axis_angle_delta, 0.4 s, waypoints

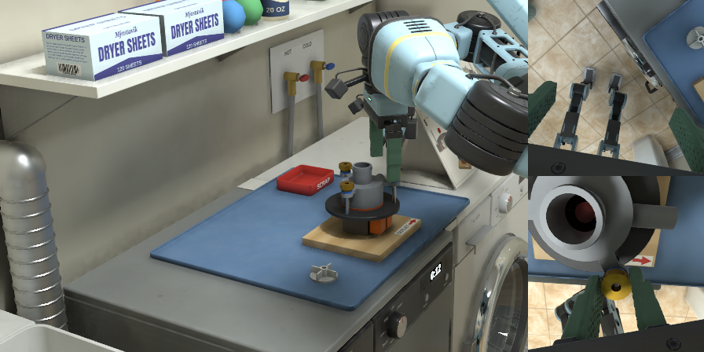R 332 -370 152, 0 0 -100, -37 -93 0, 27. L 432 -21 306, 0 0 -100, 0 -100 0, 110. Base. Camera 735 1300 794, -8 -93 -35, -99 10 -5

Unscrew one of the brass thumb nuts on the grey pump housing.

right position: 0.0 0.1 -0.1; rotation: -0.01 0.00 -1.00 7.1; gripper: 3.8
left position: 0.0 0.0 0.0
base: 0.0 0.0 0.0
